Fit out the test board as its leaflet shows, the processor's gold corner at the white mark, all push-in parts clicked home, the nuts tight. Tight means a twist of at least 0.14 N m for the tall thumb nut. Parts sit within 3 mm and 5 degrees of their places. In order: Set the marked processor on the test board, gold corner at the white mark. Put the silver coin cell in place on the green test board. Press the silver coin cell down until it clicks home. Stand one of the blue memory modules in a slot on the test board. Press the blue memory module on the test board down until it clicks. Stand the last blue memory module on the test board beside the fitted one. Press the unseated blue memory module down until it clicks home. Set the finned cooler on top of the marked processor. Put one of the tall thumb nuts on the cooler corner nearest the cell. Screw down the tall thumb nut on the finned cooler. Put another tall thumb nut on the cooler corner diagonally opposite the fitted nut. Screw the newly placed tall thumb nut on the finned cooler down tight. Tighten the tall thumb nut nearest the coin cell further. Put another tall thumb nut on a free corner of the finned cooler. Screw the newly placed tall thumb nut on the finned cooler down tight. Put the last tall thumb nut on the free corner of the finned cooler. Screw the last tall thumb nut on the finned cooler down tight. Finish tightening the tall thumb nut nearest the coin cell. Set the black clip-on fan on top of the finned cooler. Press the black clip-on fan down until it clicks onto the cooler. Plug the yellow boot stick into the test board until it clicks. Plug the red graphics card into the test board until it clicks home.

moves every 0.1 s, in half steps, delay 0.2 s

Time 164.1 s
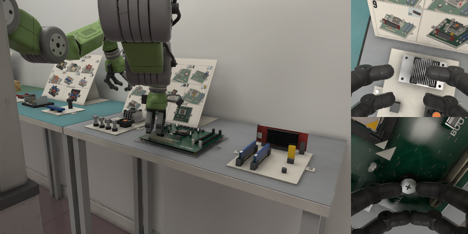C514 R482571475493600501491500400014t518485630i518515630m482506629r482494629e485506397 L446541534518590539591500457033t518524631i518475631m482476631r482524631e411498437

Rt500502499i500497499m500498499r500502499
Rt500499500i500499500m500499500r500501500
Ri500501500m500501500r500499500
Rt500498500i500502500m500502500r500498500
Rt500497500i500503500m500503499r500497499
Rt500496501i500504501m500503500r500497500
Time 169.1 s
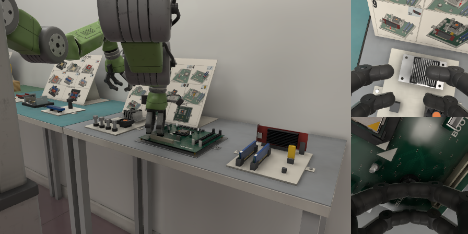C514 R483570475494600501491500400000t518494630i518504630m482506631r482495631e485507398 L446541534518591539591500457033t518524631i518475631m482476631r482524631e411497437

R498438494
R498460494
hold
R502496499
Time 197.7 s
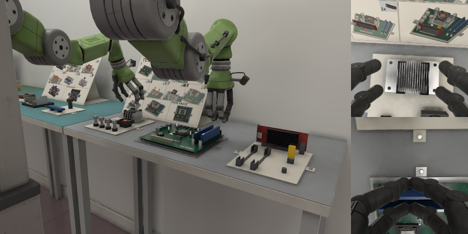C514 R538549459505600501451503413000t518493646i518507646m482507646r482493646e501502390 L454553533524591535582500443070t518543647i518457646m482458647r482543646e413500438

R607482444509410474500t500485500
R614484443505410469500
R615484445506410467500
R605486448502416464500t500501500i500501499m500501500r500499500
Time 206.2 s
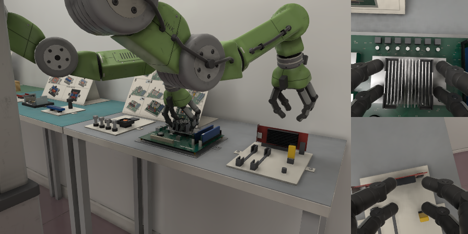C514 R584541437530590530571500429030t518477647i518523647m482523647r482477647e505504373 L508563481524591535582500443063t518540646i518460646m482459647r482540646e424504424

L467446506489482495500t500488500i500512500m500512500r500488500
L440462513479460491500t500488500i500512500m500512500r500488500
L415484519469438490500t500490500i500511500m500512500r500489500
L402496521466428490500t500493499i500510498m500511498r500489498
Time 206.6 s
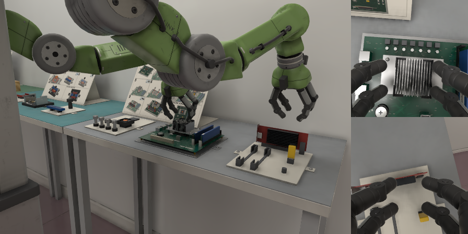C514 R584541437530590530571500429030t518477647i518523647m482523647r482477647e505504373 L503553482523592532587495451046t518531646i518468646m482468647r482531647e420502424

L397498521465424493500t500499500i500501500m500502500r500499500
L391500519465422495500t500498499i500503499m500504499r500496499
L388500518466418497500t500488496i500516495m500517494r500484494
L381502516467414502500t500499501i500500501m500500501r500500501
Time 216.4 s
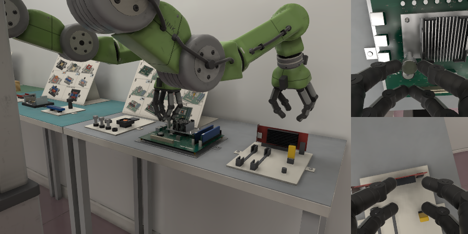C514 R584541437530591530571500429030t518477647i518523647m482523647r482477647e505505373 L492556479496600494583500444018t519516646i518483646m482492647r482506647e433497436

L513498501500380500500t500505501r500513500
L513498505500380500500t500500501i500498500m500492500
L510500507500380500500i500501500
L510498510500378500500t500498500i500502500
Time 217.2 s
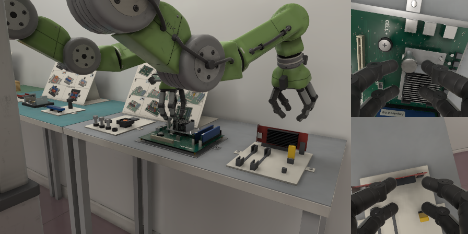C514 R584541437530590530571500429030t518477647i518523647m482523647r482477647e505505373 L499556482507600498526500597027t519521647i518478646m482479647r482521647e434506437

L492498516500380500500
L488500514500380500500
L486500512500378500500t500497500i500502500m500503500r500497500
L483502507500380500500t500495500i500504500m500505500r500495500
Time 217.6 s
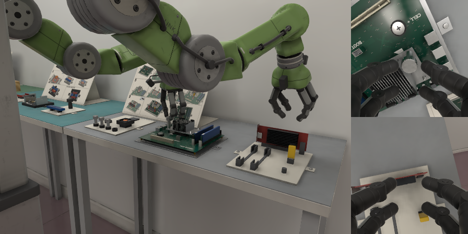C514 R584541437530590530571500429030t518477647i518523647m482523647r482477647e505505373 L498556486506600504441500581026t519521647i518479646m482479647r482521647e434508437

L482500503500380500500t500495500i500504500m500505500r500495500
L480502499500380500500t500496500i500505500m500504500r500495500
L482502498500388500500t500498499i500502499m500503499r500497499
L489500498500428500500t500491496i500512495m500513495r500487495
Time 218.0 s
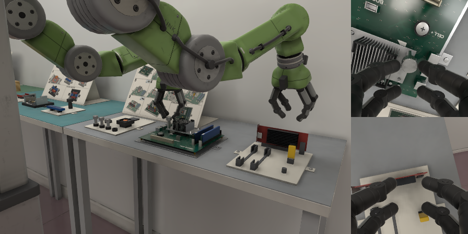C514 R584541437530590530571500429030t518477647i518523647m482523647r482477647e505505373 L494556487500600507400500505018t519517647i518482646m482484647r482517647e434510437

Lt500483493i500524489m500523489r500477489
Lt500479490i500530485m500528485r500473485
Lm500520488r500480488
L499498498502508499500i500527487m500518490r500482490
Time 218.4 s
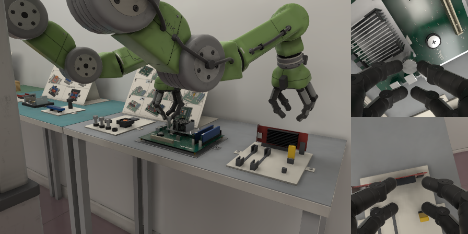C514 R584541437530590530571500429030t518477647i518523647m482523647r482477647e505505373 L493557487497600506407500463014t519515646i518485645m482494643r482506643e434510437

L504498499502550499500t500481492i500525489m500516492r500484492
L512498499500594500500t500482492i500524489m500515492r500485492
L515498497500614500500t500483493m500514493r500485493
L515498494500620500500t500484493i500522490m500513494r500487494
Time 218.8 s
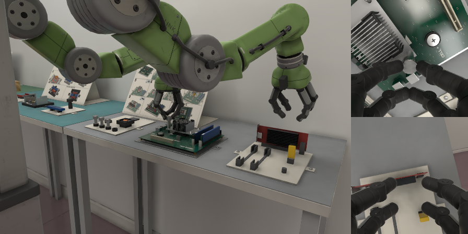C514 R584541437530590530571500429030t518477647i518523647m482523647r482477647e505505373 L494557487499600507401500487013t519514646i518485646m482495643r482505643e434510437

L513498491500620500500t500486494i500520492m500511495r500489495
L511498487500620500500t500487495i500517493m500509496r500491496
L507498485500620500500t500489496i500515494m500507497r500493497
L506498484500622500500t500490496i500514495m500505498r500495498
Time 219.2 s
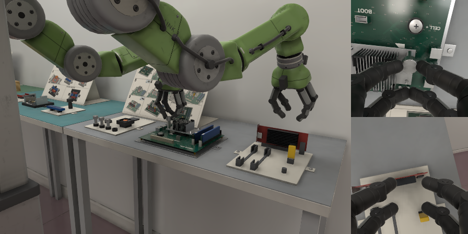C514 R584541437530591530571500429030t518477647i518523647m482523647r482477647e505505373 L497557486505600505427500568014t519514646i518485646m482494643r482506643e434509437

L500498483500620500500t500491497i500512496m500504499r500496499
L497498482500620500500t500493497i500510496m500502499r500498499
L493500483500620500500t500494498i500508497m500501500r500500499
L490500485500622500500t500495498i500506498m500498500r500502500
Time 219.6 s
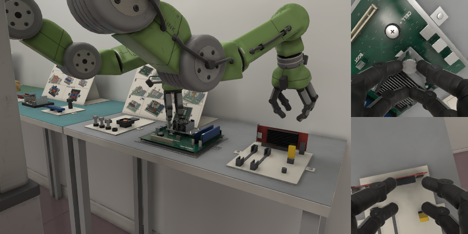C514 R584541437530590530571500429030t518477647i518523647m482523647r482477647e505505373 L499557483507600500508500600014t519515647i518484646m482494644r482506644e433507437

L486498488500620500500t500496499i500505499m500497501r500503501
L485498489500620500500t500496498i500506498m500498500r500501501
L483500493500622500500t500493497i500510496m500503499r500497499
L480500497500622500500
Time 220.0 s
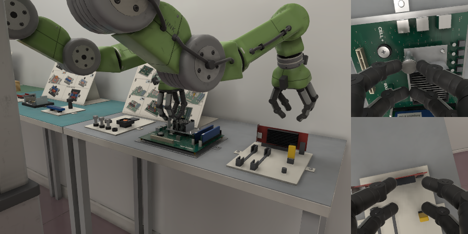C514 R584541437530590530571500429030t518477647i518523647m482523647r482477647e505505373 L497557479504600494582500557016t519515647i518483647m482492644r482509644e433504436

L480498499502620499500t500492497i500513495m500505498r500495498
L481498504502620499500t500493497i500510496
L481498508500622500500t500498499i500503499m500501499r500499499
L487498509500606500500t500501500i500499500m500499500r500501500
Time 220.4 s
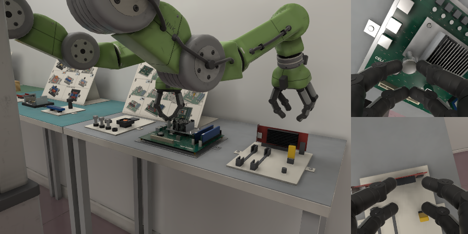C514 R584541437530590530571500429030t518477647i518523647m482523647r482477647e505505373 L494557478499600493598500482015t519515646i518484646m482493644r482507644e433501436

L497496502500522500500t500501500i500498500m500498500r500502500
L505496494500432500500t500502500i500498500m500497500r500503500
L511496492500388500500t500502500i500497500m500496501r500503501
L514496492500380500500t500504500i500496500m500495501r500505501
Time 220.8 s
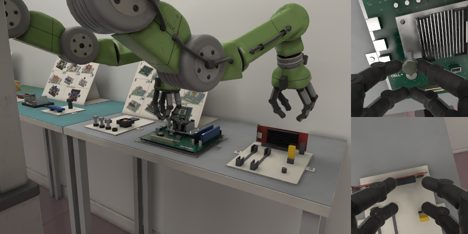C514 R584541437530590530571500429030t518477647i518523647m482523647r482477647e505505373 L492557480496600495577500436018t519517647i518482646m482492643r482508644e433499436

L515496497500380500500t500503500i500498500m500493501r500507501
L514498500500378500500m500492502r500508502
L513498505500378500500m500493502r500507502
L511500509500380500500
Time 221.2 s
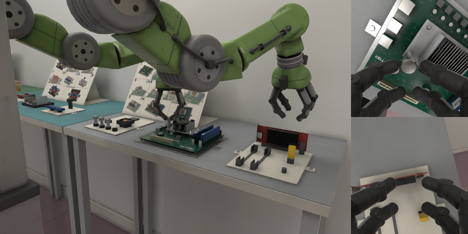C514 R584541437530590530571500429030t518477647i518523647m482523647r482477647e505505373 L495556479501600493598500519025t519520647i518479646m482486644r482514645e433503437

L509498513500380497500m500497501r500503501
L506498513500380497500
L503498515500380500500r500502500
L499500516498380501500m500499500
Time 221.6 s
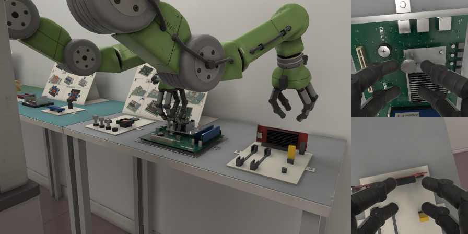C514 R584541437530590530571500429030t518477647i518523647m482523647r482477647e505505373 L498556481507600497547500588025t519520647i518479646m482480646r482520646e433507437

L496500515500378500500
L490500514500380500500
L489498513500380500500
L485498510500380500500t500497500i500502500m500502500r500498500
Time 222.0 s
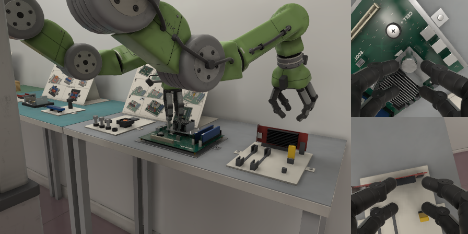C514 R584541437530590530571500429030t518477647i518523647m482523647r482477647e505505373 L498556485506600503460500592025t519520647i518479646m482480646r482521646e434509437

L483500507500380500500t500495500i500504500m500505500r500495500
L482500506500380500500
L481502501500380500500t500496500i500504500m500505500r500495500
L480504497500388500500t500497499i500504499m500505499r500496499
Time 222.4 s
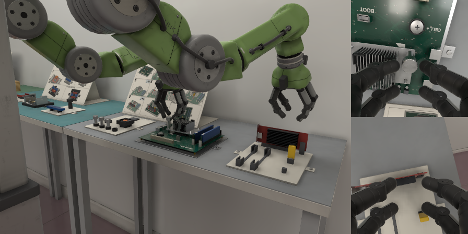C514 R584541437530590530571500429030t518477647i518523647m482523647r482477647e505505373 L495556487502600507404500527019t519517647i518481646m482482646r482519646e434511437

L488500496502430499500t500484493i500522490m500522490r500478490
L496500498500474500500t500473485i500537478m500535478r500465478
Lt500473485i500537477m500531479r500468479
L499498498500500500500t500475487i500534481m500523486r500476486
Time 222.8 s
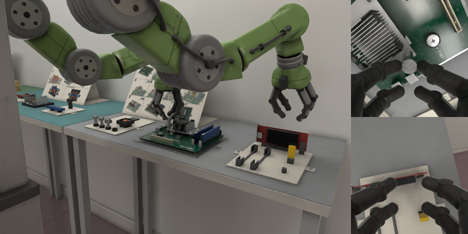C514 R584541437530590530571500429030t518477647i518523647m482523647r482477647e505505373 L492557487498600507407500463014t519514646i518484646m482494643r482507643e434512437

L499498498502508499500t500477489i500530484m500520489r500480489
L506498501500550500500t500478490i500529485m500519490r500481490
L513498501500594500500t500479490i500528486m500518490r500482490
L516498498500616500500t500480491i500527487m500517491r500484492
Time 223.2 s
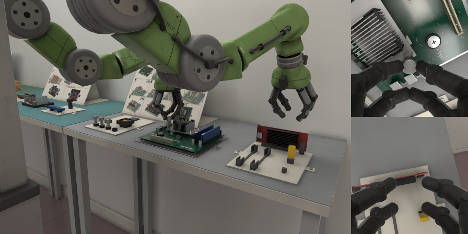C514 R584541437530590530571500429030t518477647i518523647m482523647r482477647e505505373 L493557487498600507406500465013t519514646i518485645m482495642r482505642e434512437

L515498494500620500500t500482492i500525489m500515493r500485493
L513498491500620500500t499483493i500523490m500513494r500487494
L511498487499620498500t499484493i500522490m500512494r500488494
L508498484499620498500t500486494i500520491m500510495r500490495
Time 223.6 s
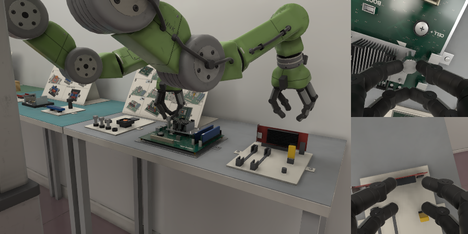C514 R584541437530590530571500429030t518477647i518523647m482523647r482477647e505505373 L496557487503600506414500551013t519514646i518485646m482495643r482506642e434510437

L506498484500620500500t500487495i500517493m500507497r500493497
L500498483502620499500t500489496i500515495m500505498r500494498
L497498482502620499500t500490496i500514495m500504498r500496498
L493498483500620500500i500512496m500503499r500497499
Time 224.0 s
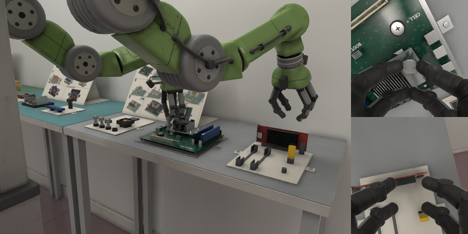C514 R584541437530590530571500429030t518477647i518523647m482523647r482477647e505505373 L499557484507600501485500599014t519514646i518485646m482495643r482506643e434509437

L491498484500620500500t500493497i500510496m500501499r500499499
L488498486500620500500i500508497m500499500r500501500
L485498489500620500500t500495498
L483498493500620500500t500494498i500509497
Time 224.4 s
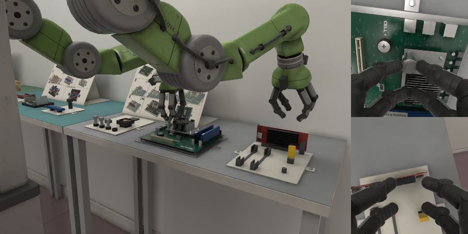C514 R584541437530590530571500429030t518477647i518523647m482523647r482477647e505505373 L498557480505600495568500573015t519514646i518484646m482494643r482507643e433506437

L480498497502620499500t500492497i500513496m500504499r500496499
L480498499502620499500t500490496i500514494m500505498r500494498
L481498504500622500500t500493497i500511496m500504498r500496498
L483498507500622500500t500497499i500503499m500501500r500500499
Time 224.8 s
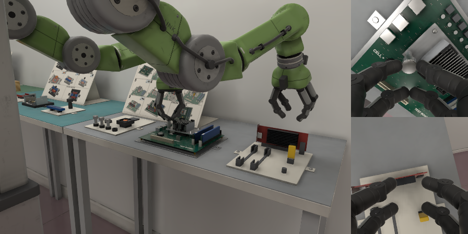C514 R584541437530590530571500429030t518477647i518523647m482523647r482477647e505505373 L494557478500600493600500493015t519515647i518484646m482494643r482507643e433502436

L487498509500604500500t500501500i500499500m500498500r500502500
L497498502502520499500t500501500i500498500m500497500r500503500
L505496494502432499500t500502500i500498500m500497500r500503500
L511496492500388500500t500503500i500497500m500497500r500503500
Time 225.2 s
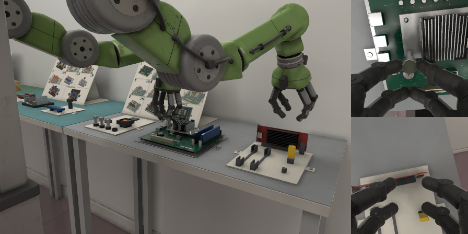C514 R584541437530590530571500429030t518477647i518523647m482523647r482477647e505505373 L491557480495600495567500426017t519516647i518483646m482493643r482508643e433500436

L515496494498380501500t500505500i500496500m500493501r500506501
L515498497500380500500t500504500i500498500m500491502r500508502
L514498500500380500500m500491503r500508503
L512498504499378498500r500506502
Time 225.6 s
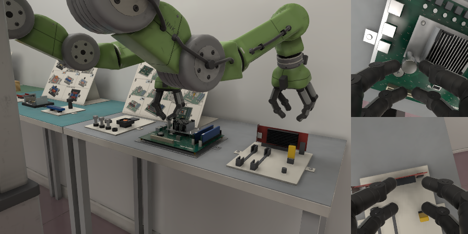C514 R584541437530590530571500429030t518477647i518523647m482523647r482477647e505505373 L495556479500600493600500496024t519520647i518480646m482488644r482513644e433503437

L511498509499378498500m500496501r500504502
L508500511500380500500
L508498514500380500500
L503498515500380500500
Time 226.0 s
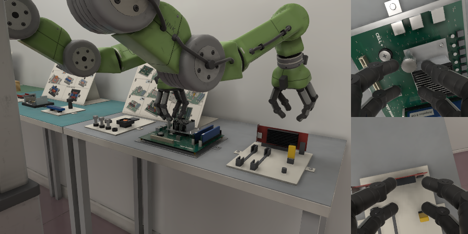C514 R584541437530590530571500429030t518477647i518523647m482523647r482477647e505505373 L498556480506600495565500576026t519521647i518479646m482480646r482520646e434507437

L499498516500378500500
L494500516500380500500
L492498516500380500500
L488498514500380500500
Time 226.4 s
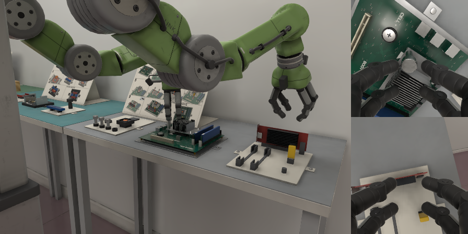C514 R584541437530590530571500429030t518477647i518523647m482523647r482477647e505505373 L499556484507600501482500598026t519521647i518479646m482479646r482521647e434510437

L487498509500380500500t500497500i500502500m500502500r500497500
L483500507500380500500t500495500i500505500m500504500r500495500
L481502504500380500500t500495500r500495500
L481502501500380500500t500495500i500505500m500504500r500496500
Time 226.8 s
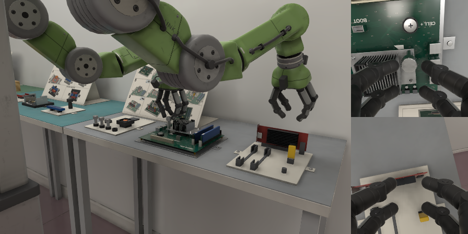C514 R584541437530590530571500429030t518477647i518523647m482523647r482477647e505505373 L496556487503600506412500548024t519520647i518480646m482480646r482520647e434511437

L483502497500388500500t500497499i500505499m500504499r500495498
L488502496500428500500t500485493i500521490m500520491r500479490
Lt500475486i500534480m500532481r500466480
Li500534480m500528483
